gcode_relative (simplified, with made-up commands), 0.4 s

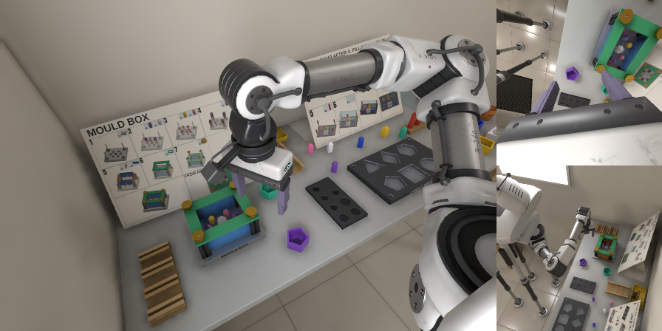R 527 137 222, 0 0 -100, 86 52 0, 80. Base. Camera 237 259 597, 70 -25 -67, -43 -90 -11

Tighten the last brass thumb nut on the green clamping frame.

M2
